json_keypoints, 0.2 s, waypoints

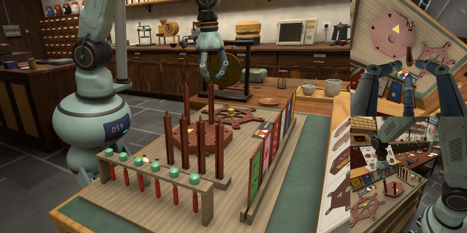R 427 125 1031, 1 1 -100, -2 100 1, 34, tips 0 -25 146, 22 13 146, -21 12 146. Base. Camera 802 -658 1212, -53 77 -36, 84 54 -6
{"arm": {"points": [425.9, 123.1, 1150.7, 427.6, 97.9, 1030.3, 426.6, 151.7, 1031.1], "thumb": [0.0, -24.7, 146.2], "index": [21.8, 12.6, 146.3], "middle": [-21.4, 12.4, 146.4]}, "base": [0.0, 0.0, 0.000]}

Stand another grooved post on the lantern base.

{"arm": {"points": [426.9, 94.7, 1163.0, 426.2, 69.3, 1042.6, 430.1, 123.4, 1043.4], "thumb": [0.0, -24.7, 146.6], "index": [22.2, 12.9, 146.3], "middle": [-21.9, 12.6, 146.3]}, "base": [-0.1, 0.0, 0.000]}
